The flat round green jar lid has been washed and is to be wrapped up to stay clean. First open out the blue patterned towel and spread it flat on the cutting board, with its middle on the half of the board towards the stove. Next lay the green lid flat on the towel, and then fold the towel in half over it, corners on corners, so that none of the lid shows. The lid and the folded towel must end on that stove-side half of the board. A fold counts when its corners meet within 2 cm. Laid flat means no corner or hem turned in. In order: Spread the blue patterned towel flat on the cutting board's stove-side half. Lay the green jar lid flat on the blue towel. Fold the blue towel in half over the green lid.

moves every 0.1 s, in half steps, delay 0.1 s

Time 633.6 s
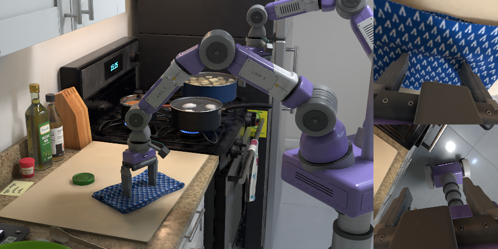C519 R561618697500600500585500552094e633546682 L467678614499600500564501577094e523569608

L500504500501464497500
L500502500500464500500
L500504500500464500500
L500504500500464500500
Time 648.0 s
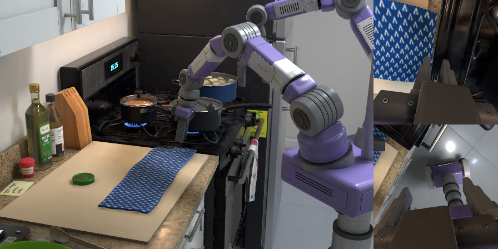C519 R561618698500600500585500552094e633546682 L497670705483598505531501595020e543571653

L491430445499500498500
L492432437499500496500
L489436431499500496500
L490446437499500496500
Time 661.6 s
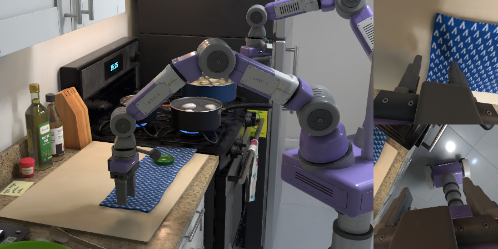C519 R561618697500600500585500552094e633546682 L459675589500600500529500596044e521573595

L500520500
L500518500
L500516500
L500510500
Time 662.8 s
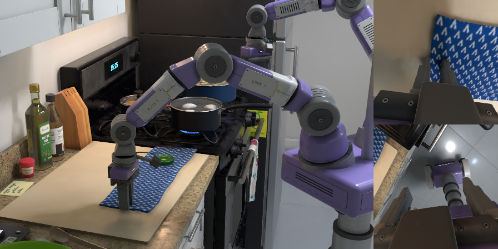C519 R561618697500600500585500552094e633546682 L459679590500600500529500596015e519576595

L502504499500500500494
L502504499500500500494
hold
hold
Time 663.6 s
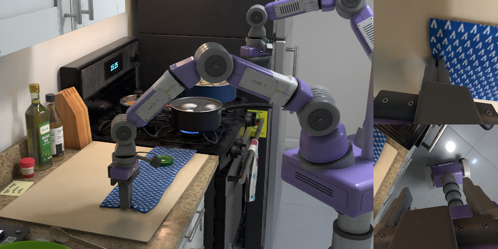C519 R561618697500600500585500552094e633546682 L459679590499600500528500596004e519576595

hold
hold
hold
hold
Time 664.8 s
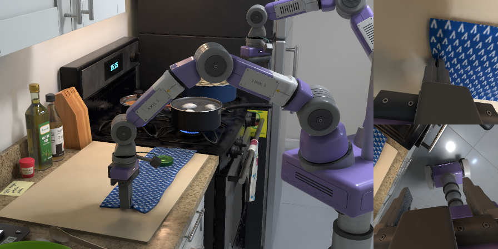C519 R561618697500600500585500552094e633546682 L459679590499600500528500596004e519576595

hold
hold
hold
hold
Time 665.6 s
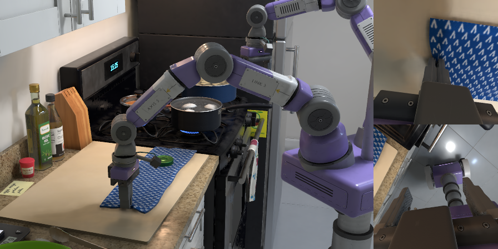C519 R561618697500600500585500552094e633546682 L459679590499600500528500596004e519576595

hold
hold
hold
hold
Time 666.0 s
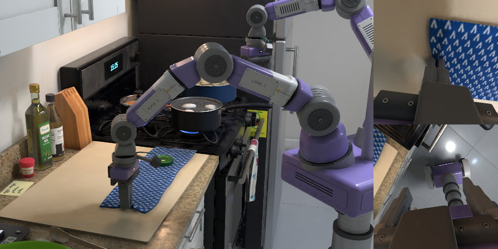C519 R561618697500600500585500552094e633546682 L459679590499600500528500596004e519576595

hold
hold
hold
hold
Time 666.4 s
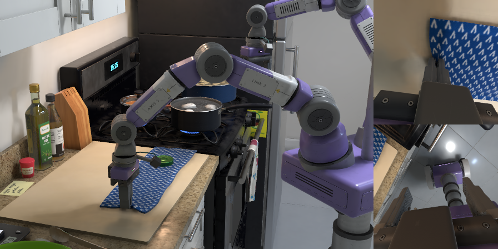C519 R561618697500600500585500552094e633546682 L459679590499600500528500596004e519576595

hold
hold
hold
hold
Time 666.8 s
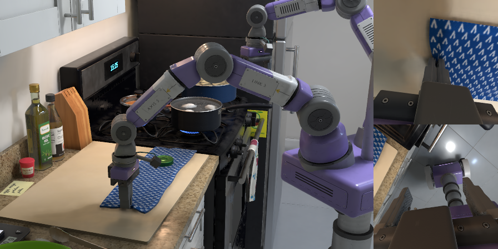C519 R561618697500600500585500552094e633546682 L459679590499600500528500596004e519576595

hold
hold
hold
hold
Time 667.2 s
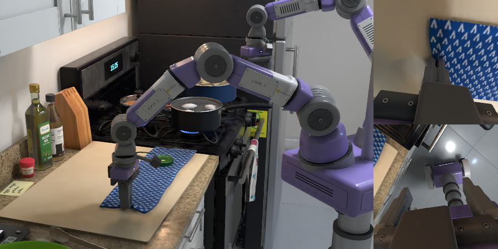C519 R561618697500600500585500552094e633546682 L459679590499600500528500596004e519576595

hold
hold
hold
L496500484
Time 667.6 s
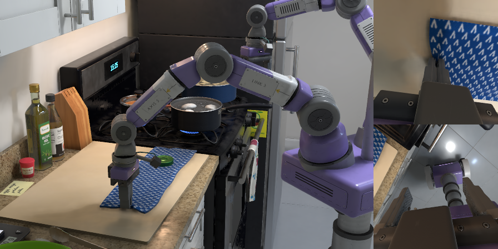C519 R561618697500600500585500552094e633546682 L459679590499600500528500596004e519576595

L491494471
L492480475
L495464493
L503448512
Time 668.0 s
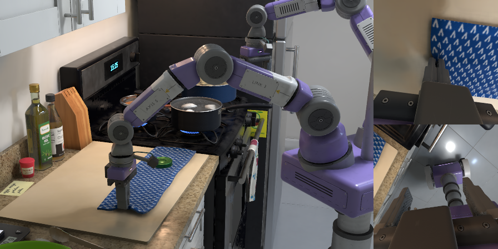C519 R560618697500600500585500552094e633546682 L458676585500600500529500596004e519576593

L510438530498500501500
L515430548
L519428559497500503500
L522426566495500504500
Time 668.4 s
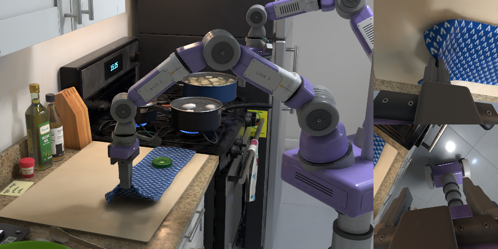C519 R561618697500600500585500552094e633546682 L460663593499600499529501596004e524567596

L523426573495500504500
L524428576494502507500
L525432578494502507500
L527436582494500507500
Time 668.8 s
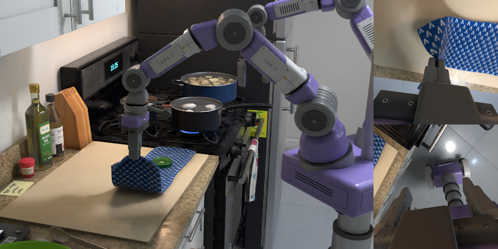C519 R561618697500600500585500552094e633546682 L465647609494600496529506595004e533555602

L525444585494500507500
L528452590492502507500
L529458594491502510500
L530468596491500510500
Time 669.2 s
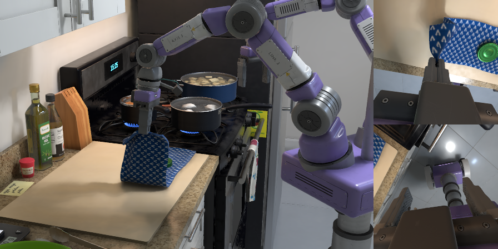C519 R561618697500600500585500552094e633546682 L471635628488599490529513595004e541548607

L531480598493500509500
L530500596493502509500
L528520592493502509500
L526542586494500507500
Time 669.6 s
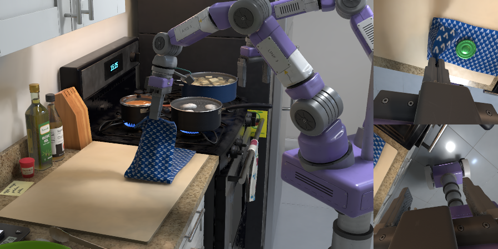C519 R561618697500600500585500552094e633546682 L477633648481597485529520594004e545546615

L525556578495500504500
L522566571497500503500
L520570565498502505500
L518568560
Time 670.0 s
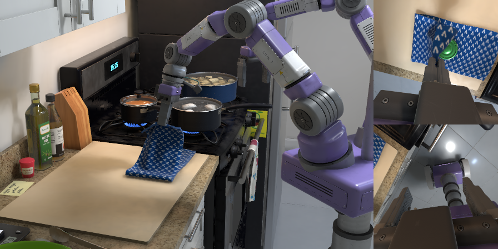C519 R561618697500600500585500552094e633546682 L483645665477596481528525593004e543551628

L518562555499500503500e490538549
L516554552
L515548548
L514546546
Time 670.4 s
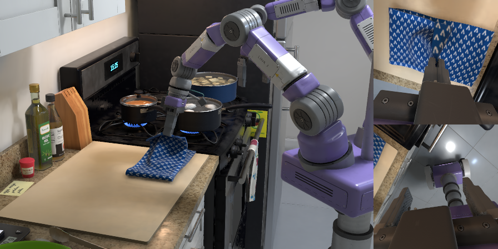C519 R561618697500600500585500552094e633546682 L486658676476595481528526593004e542560640

L513546544
L512544540
L513542538
L512538534
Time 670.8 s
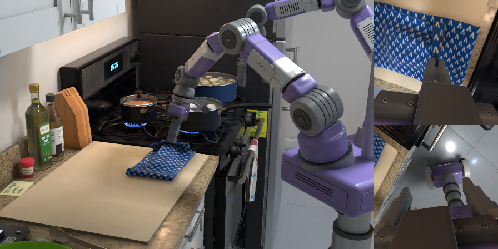C519 R561618697500600500585500552094e633546682 L489668686476595481528526593004e541567648

L510534530
L509530527
L507528523
L503518514
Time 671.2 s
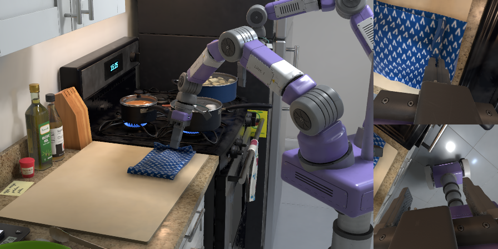C519 R561618697500600500585500552094e633546682 L491675692476595481528526593004e541574654

hold
L500498500
hold
L500500500
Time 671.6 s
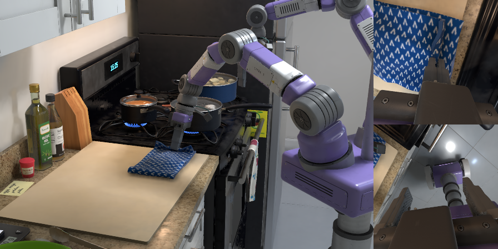C519 R561618697500600500585500552094e633546682 L492676693476595481528526593004e542576656

hold
L500500500498500501516
hold
L500500500500500500500
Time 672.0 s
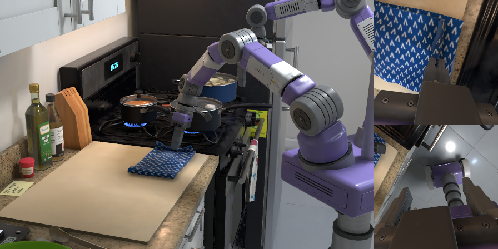C519 R561618697500600500585500552094e633546682 L492676693475595480528526592004e542576656

hold
hold
hold
hold
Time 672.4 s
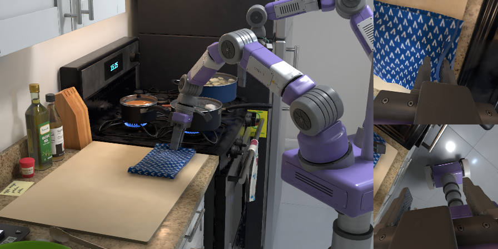C519 R561618697500600500585500552094e633546682 L492676693475595480528526592020e542576656

hold
L506502515513502495500
L510504530527506491500
L512504534532506489500
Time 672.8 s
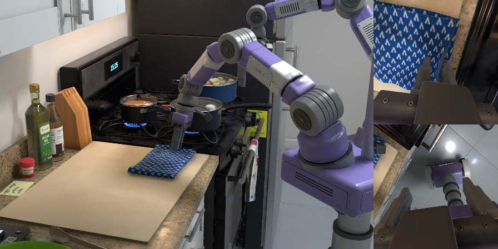C519 R561618698500600500585500552094e633546682 L492677695478597487529520594020e541576655

L513500532530506488500
L506486521519504493500
L502472506
L500462489502500499500
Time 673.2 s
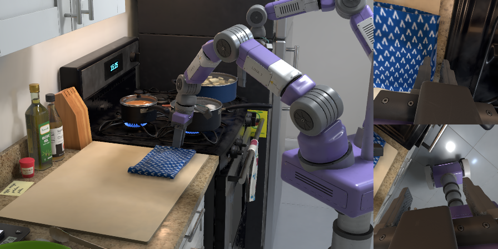C519 R561618697500600500585500552094e633546682 L494676701483599504533502594020e537573649

L496458480
L496472484
L500492494500500500500
hold
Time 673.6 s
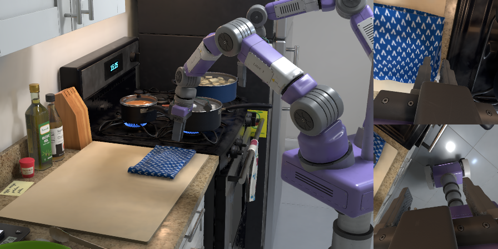C519 R561617697500600500585500552094e633546682 L494668698483599505533501594020e538567644

hold
L506476483500500500540
L514452466500500500540
L522432452500500500540
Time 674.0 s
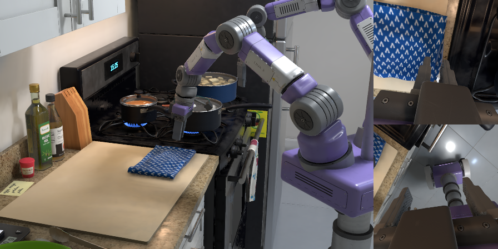C519 R560618698500600500585500552094e633546682 L495665695483598505533501594020e539565643

L526426446500500500540
L525422445500500500540
L524424447499500498540
L520434453499500498537
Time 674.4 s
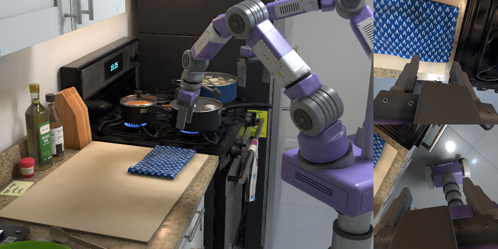C519 R561618697500600500585500552094e633546682 L500649684483598506533500594064e544552631

L516450465
L508474482
hold
hold
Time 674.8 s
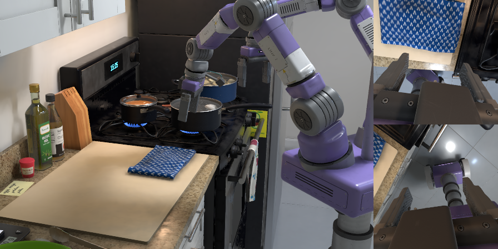C519 R561618697500600500585500552094e633546682 L503640678484598506534500594094e549545621

hold
hold
hold
L500500500
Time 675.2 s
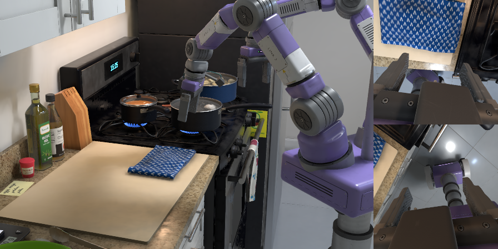C519 R561618697500600500585500552094e633546682 L503640678484599505533500594094e549545621

hold
hold
hold
hold
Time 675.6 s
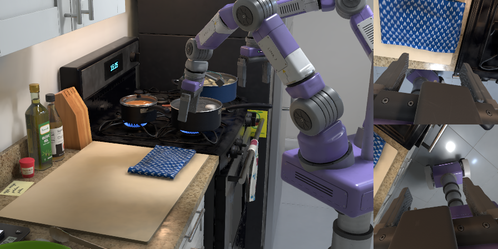C519 R561618697500600500585500552094e633546682 L503640678484599505533500594094e549545621

hold
hold
hold
hold
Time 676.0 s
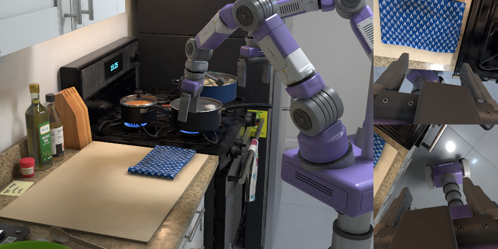C519 R561618697500600500585500552094e633546682 L503640678484599505533500594094e549545621

hold
hold
hold
hold
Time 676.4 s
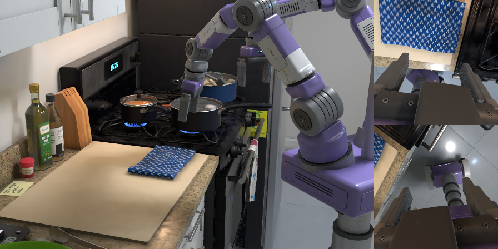C519 R561618697500600500585500552094e633546682 L503640678484599505533500594094e549545621

done
